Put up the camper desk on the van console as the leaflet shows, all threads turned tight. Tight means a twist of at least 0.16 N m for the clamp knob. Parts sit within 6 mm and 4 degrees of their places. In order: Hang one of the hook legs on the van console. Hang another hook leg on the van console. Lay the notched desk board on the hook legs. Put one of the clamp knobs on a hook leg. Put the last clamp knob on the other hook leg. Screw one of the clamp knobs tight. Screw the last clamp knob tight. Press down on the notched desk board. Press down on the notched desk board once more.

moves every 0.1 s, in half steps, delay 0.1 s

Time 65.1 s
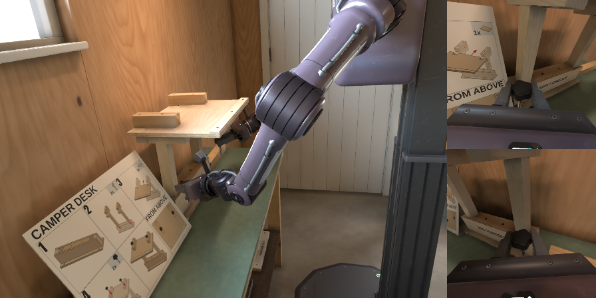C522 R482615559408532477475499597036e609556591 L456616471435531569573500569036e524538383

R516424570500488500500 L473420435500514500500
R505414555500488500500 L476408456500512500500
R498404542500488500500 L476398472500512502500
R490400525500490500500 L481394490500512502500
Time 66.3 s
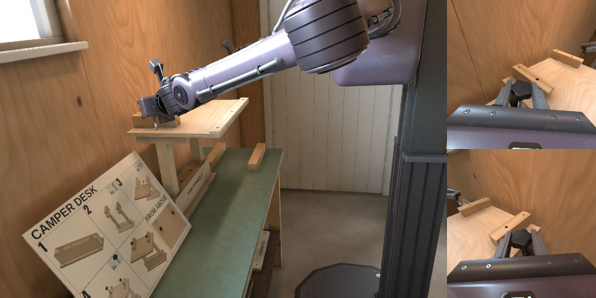C522 R472555567416531456454499589036e608527608 L445553472452531582587500550036e533509365

R457436434498494500500 L505434583502502500500
R463464435 L505470579e453492538
R471492441 L508502567
R485512465 L507520537
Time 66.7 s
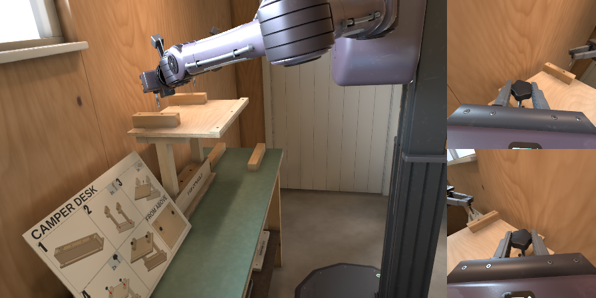C522 R463544553417531454451500587036e595532605 L445543489454531583587500549036e525507371

R499520488 L505526510
R504514498 L504514498
hold
hold
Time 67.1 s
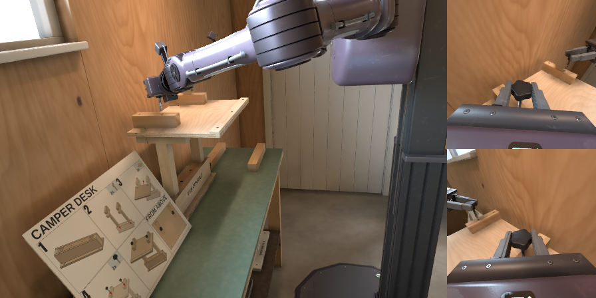C522 R462548550417531454451500587036e592535604 L446547492453531583587500549036e522508374

L502498500
hold
hold
hold
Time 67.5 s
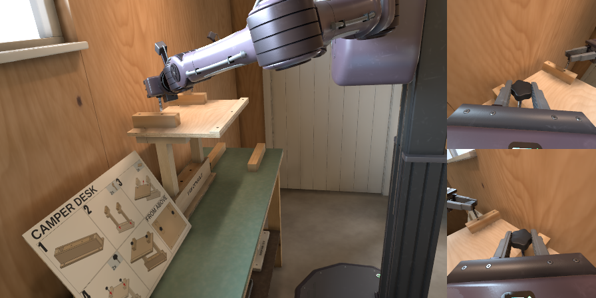C522 R462548550417531454451500587036e592535604 L446547492454531583587500549036e522508374

L504496500
hold
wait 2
R504502500 L502504496
R504508500 L502508496
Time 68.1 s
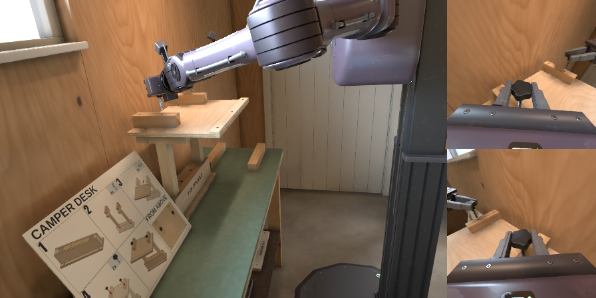C522 R462548550417531454451500587036e592535604 L446547493454531583587500549036e522508374

R504508500 L502508496
R502508500 L502506498
R502506500 L502506500
R502506498 L504506500
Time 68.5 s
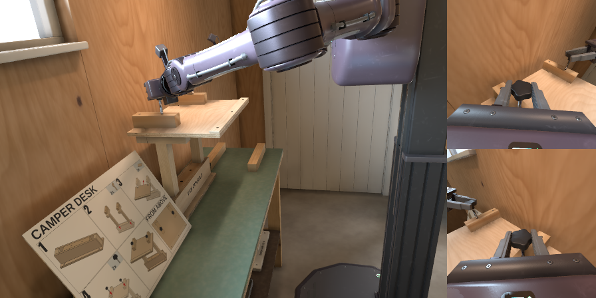C522 R462550550417531454451500587036e592535603 L446549492453531583587500549036e522509374

R502504498 L504506498
R504504500 L504504498
R504502500 L502502500
hold
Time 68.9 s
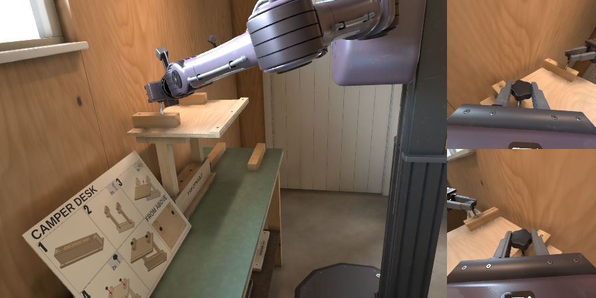C522 R462551550417531454451500587036e593536603 L446551492454531583587500549036e522509375

hold
hold
R502510498500500500507 L502508498500500500507
R502522498 L502520498
R502526500 L502526500
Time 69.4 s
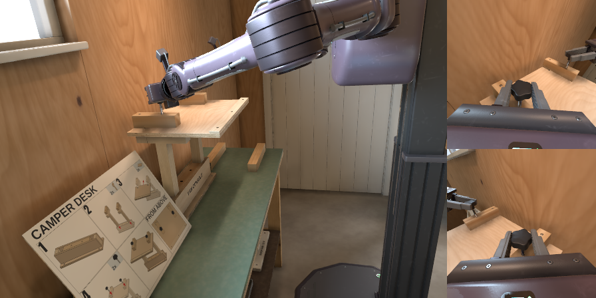C522 R462553550417531454451500587036e593536603 L446553492454531583587500549036e522510375

R502524502 L502526500
R502520500 L502520498
R502514498502500500514 L502512498500500502514
L504506498
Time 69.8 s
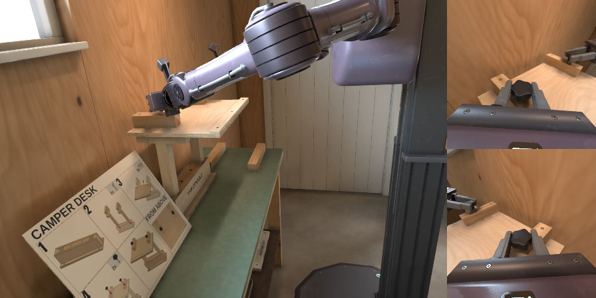C522 R462558550417531454451500587043e593538602 L445558492453531583587500549043e521512376

hold
hold
L502498500498500498500
R504500500505500492500 L502500500491500493500
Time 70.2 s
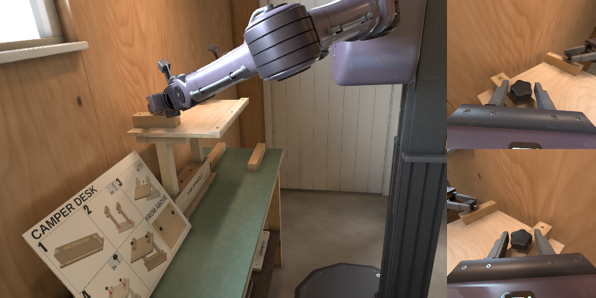C522 R462559550417532454451500587050e593538602 L446558492453531583587500549050e521512376

R504502500510500483500 L502500500481500490500
R504500500512500475500 L504500498475500488500
R504502500517500471500 L504502498471500483500
R504502502519500469500 L504502498469500483500
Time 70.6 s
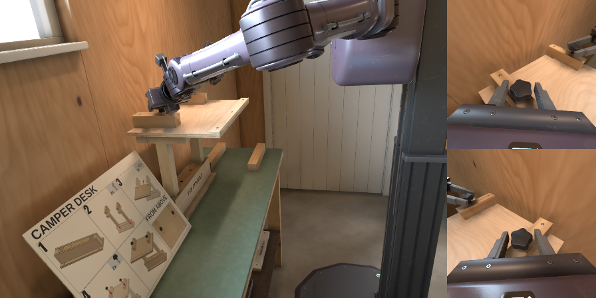C522 R462559550423546457451500587050e589535603 L446559492457547577587500549050e519509377

R504502500517500469500 L502502496469500483500
R506500501517500469500 L502502496469500483500
R506500501517500469500 L504500496469500483500e468460547
R506500501517500469500 L506500497469500483500
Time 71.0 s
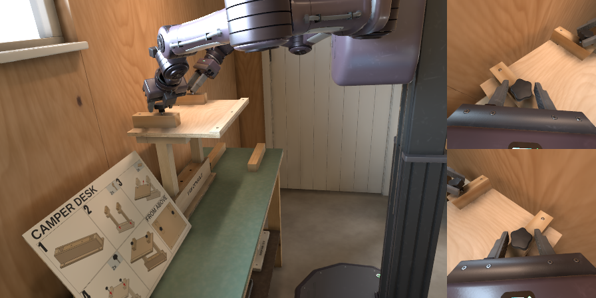C522 R463560551436568464451500587050e577530601 L446560492464568564587500549050e514502384

R508502501517500469500 L504500496469500483500
R508500501517500469500e428450470 L504502496467500483500
R506500501519500469500e429440466 L506500497469500483500
R506500501519500469500e431436460 L506500497469500483500
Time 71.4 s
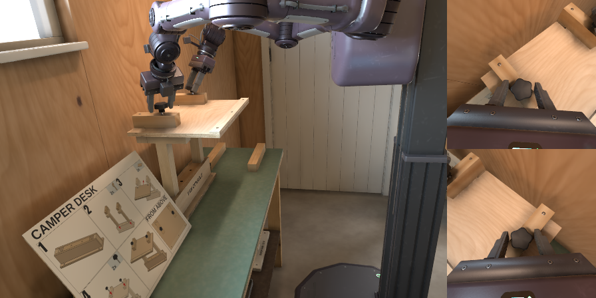C522 R463561551454585474451500587050e563522596 L446560491474585546587500548050e507494395

R508500497517500469500e437420458 L506500497469500483500
R508500499517500469500 L504500496469500483500
R508498501517500469500 L506500495469500483500
R506498501517500469500e446398423 L506500497469500483500e493474610
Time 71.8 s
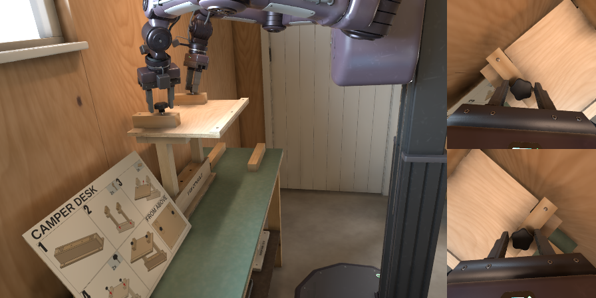C522 R464561551476596486451500587050e550506588 L447561490487596524587500548050e503487412

R506496505519500471500e450408407 L506500497469500483500e502472617
R506496505516500475500 L504496496473500486500
R508498503512500479500 L504496496479492488500e514488600
R506498501507502489500e476476432 L504498498489454493500e514486567
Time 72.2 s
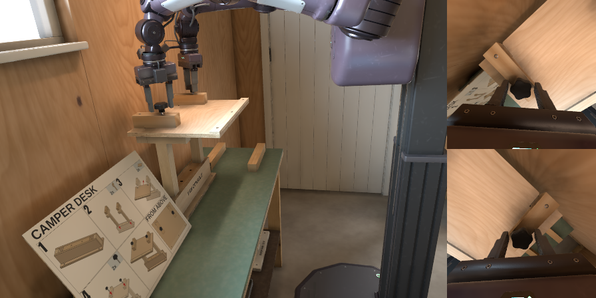C522 R465561552497600498451500587050e540487571 L447561489499600504587499549050e503481434

R504496500504504496500 L504496498496416500500e509488533
R508498499502504500500 L506498497498400500500
R506502499500504500500e495500490 L506500497500396500500e499508512
R504502500500504500500e495498486 L504502498500394500500e501504510
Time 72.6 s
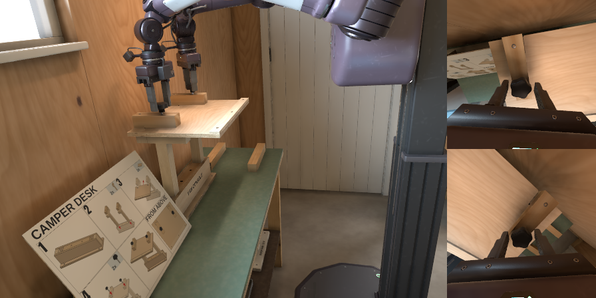C522 R465560552500600500453500588050e538483563 L448560489500600500542500591050e505479441

R504500498500504500500e495500488 L502500498500394502500e501504510
L504500498500396502500e499508510
L504498498500396500500e501506512
L504500498500394500500e501506514
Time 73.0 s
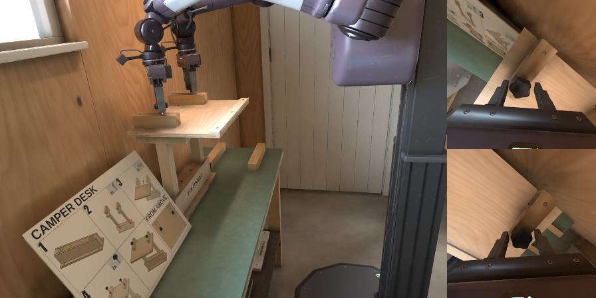C522 R465561552500600500456500590050e539482563 L447560489500600500464500593050e505478441

L504498498500394500500e501504512
L504500498500396500500
L504498498500396500500e499510510
L504500496500394500500e501504510
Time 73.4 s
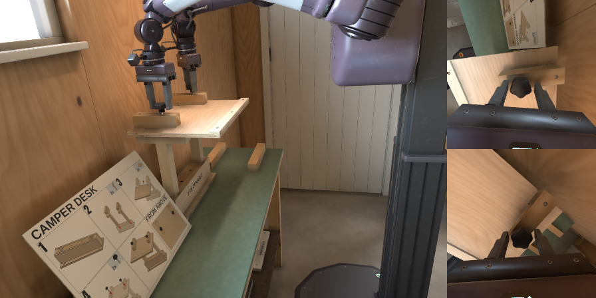C522 R465561552500600500455500590050e539482563 L447560490500600500408500539050e505479441

L504498496500396500500e501502512
L506500499500396500500e501506512
L506500499500402500500e499508512
L504498498500440500500
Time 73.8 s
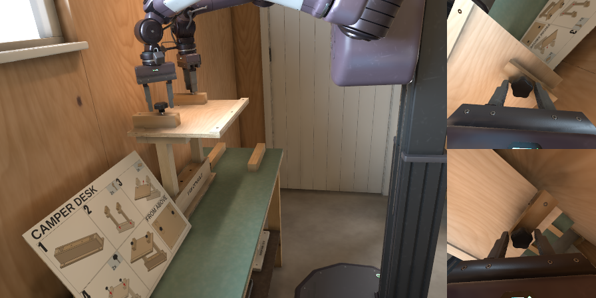C522 R465561552500600500455500590050e539482563 L448561489500600500408500461050e505478441

L502498498500480500500
L504500498
R504498500500500500497 L506500499500500500497
hold
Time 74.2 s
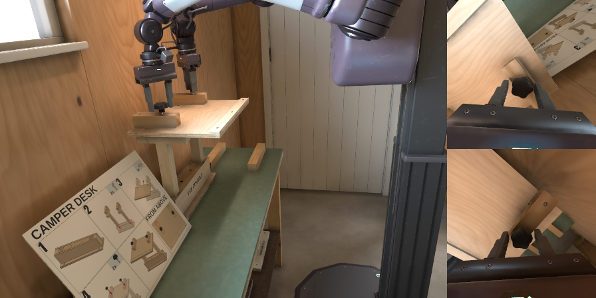C522 R465561552500600500455500590050e539482563 L447560489500600500416500446050e505478441

hold
R506500499500500500497 L504498498500500500497
hold
R504500500500500500497 L504500498500500500497
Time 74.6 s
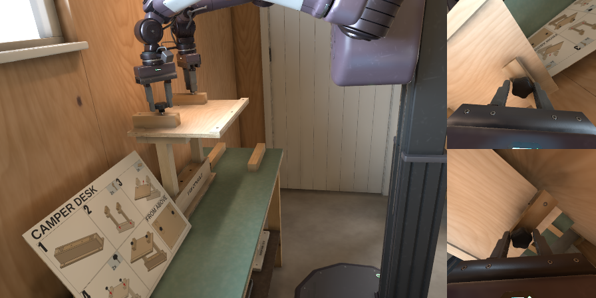C522 R465561552500600500455500589044e539482563 L448560489500600500416500445045e505478441

hold
R506498499500500500497 L504498498500500500497
R506498499 L504498498
R504498500500500500497 L504498498500500502497
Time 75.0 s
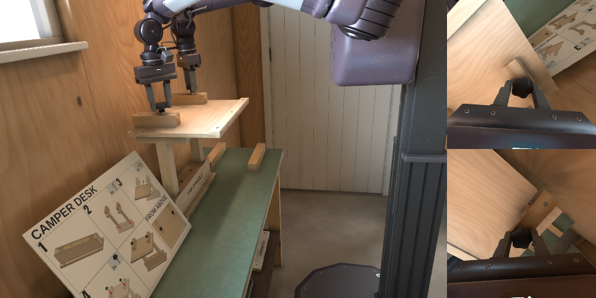C522 R465561552500600500455500589038e538482563 L448560489500600500416500445039e505478441

hold
L504500498500500500497
hold
R506500501500500502497
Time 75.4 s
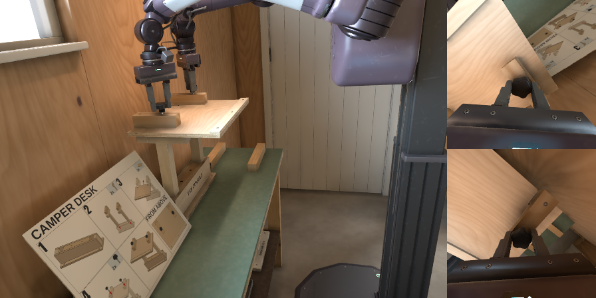C522 R465561552501600500455500589037e538482562 L447560489500600500416500445036e505478441

hold
hold
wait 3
L504502496
hold
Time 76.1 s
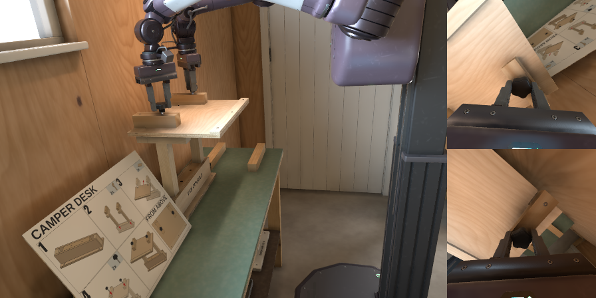C522 R465561552500600500455500589037e539482563 L448560489500600500416500445036e505478441

hold
R504500500500546500500e493496483 L506502499500546500500
R504500500500592500500e498486482 L506502499500594500500
R504500500500608500500e497492484 L506502499500610500500
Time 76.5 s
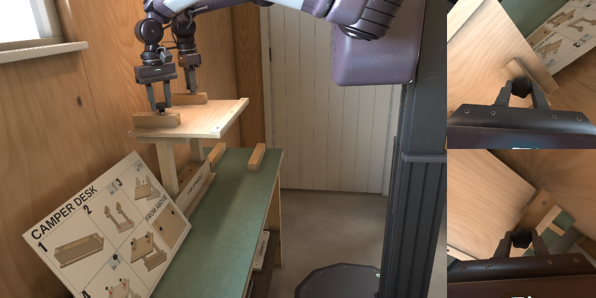C522 R465561552500600500468500595037e539481563 L448560489500600500409500457036e505478440

R504500500500608500500e495502488 L506502499498610500500
R504500500500608500500e493506489 L506502499498610500500e503498512
R504500500500610500500e493508491 L506502499500610498500e497510508
R504500500500610500500e493508491 L506502497500610498500e497508508
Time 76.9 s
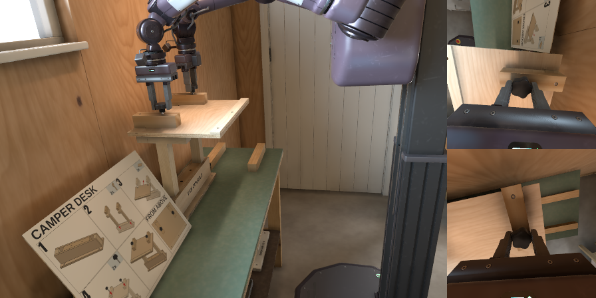C522 R465561552500600500548500588037e539479562 L448560489499600499408500538036e507474441

R506500501500608500500e495506490 L506502497500612500500e497504508
R506500499500608500500e495504490 L506502497500610500500e497506508
R506500499500608500500e495504490 L504502496500610498500e497508510
R506500499500608500500e493508489 L504502496500610498500e497510510
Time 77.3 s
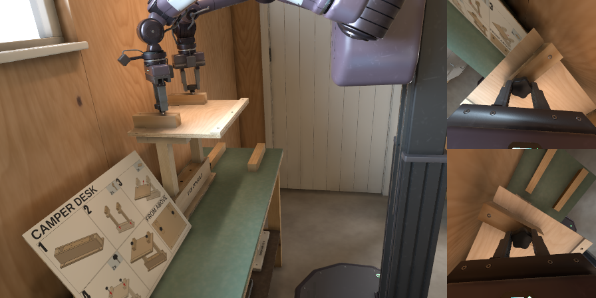C522 R465561552500600500597500524037e540478563 L448560489499600500467500594036e507473441

R506500499500610500500e493508489 L504502496500610500500e497508508
R504500498500610500500e493506489 L502502496500610500500e497508508
R504500498500608500500e493506489 L502502496500610500500e497508510
R504500498500608500500e493508489 L502502496500610500500e497508510
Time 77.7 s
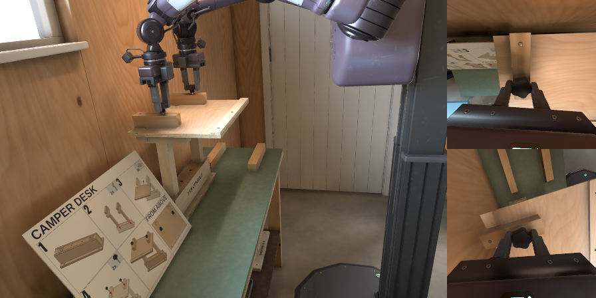C522 R465561552500600500583500445037e540478563 L448560489500600500548500588036e507474440

R504500498500608500500e493508491 L502502496500610498500e497510510
R504500498500608500500e493506491 L502502498500610498500e497510510
R504500498500610500500e495506490 L502502498500610498500e497510510
R504500498500610500500 L502502498500610500500e497512510
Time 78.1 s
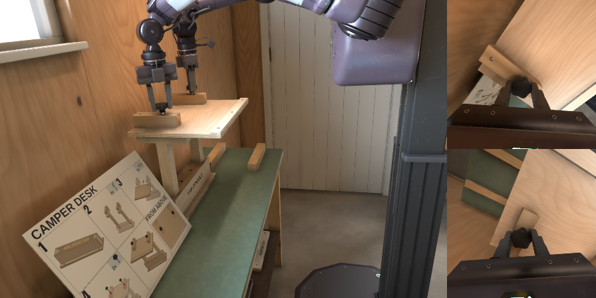C522 R465561552500600500516500401037e540478563 L448561488500600500597500523036e507474440

R504500498500600500513e491518493 L502502498500602500514
R504500500500562500500 L502502498500564498500
R504500500500522500500
hold
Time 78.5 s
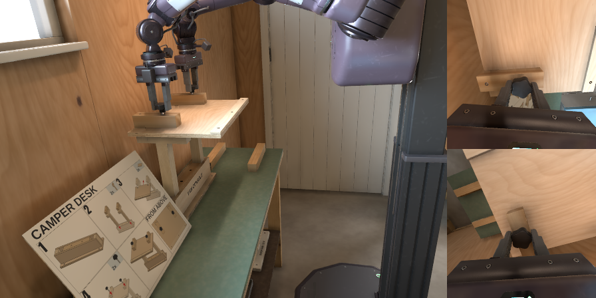C522 R466561552500600500450500413037e539480563 L448561488500600500590500456042e507473441

L502498498500500500500
hold
R506498499500492500500 L504498498500492500500
R504498498500454500500 L506498499500454500500
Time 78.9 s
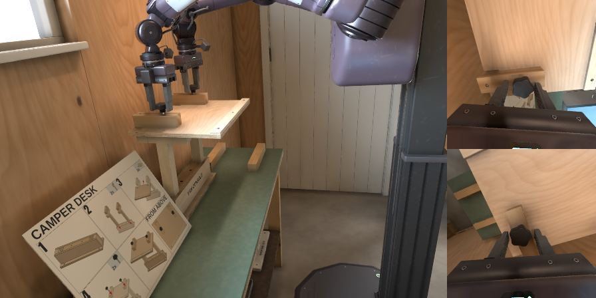C522 R465561552500600500448500414050e539480564 L448561488500600500589500455050e507473441

R504498500500412500500 L506500499500412502500
R504498500500394500500 L504500498500394502500
R504500500500392500500e502480480 L504500498500390500500
R504500500500390500500 L504498498500390500500e495520508
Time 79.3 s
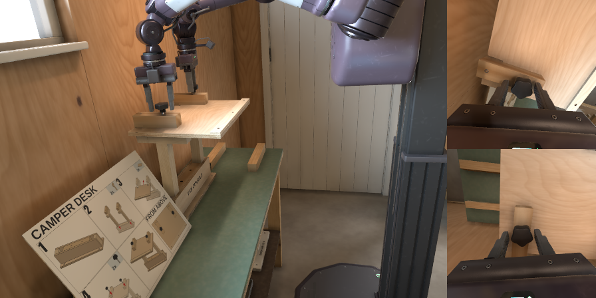C522 R465561552500600500501500400050e540478563 L448561488500600499600500508050e505476440

R504498500500390500500e497496486 L506498499500392500500e499508508
R504498500500390500500e493508491 L506498501500392502500e501504510
R504500500500392500500e493510491 L506500503500390502500e499506512
R504500500500392500500e493510491 L504498500500390500500e499508512
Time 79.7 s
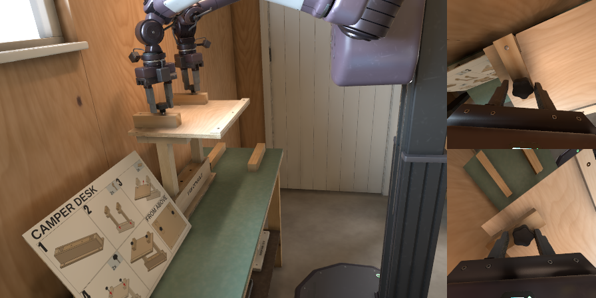C522 R465561552500600500576500435050e541474561 L448561488500600500560500580050e505478439

R502500500500390500500e493510491 L502498500500390500500e501508514
R502498500500390500500e493508491 L504500500500392500500e503506514
R504498498500390500500e493508491 L504500498500392500500e501508512
R504498498500392500500e495506492 L504498498500390502500e499508510
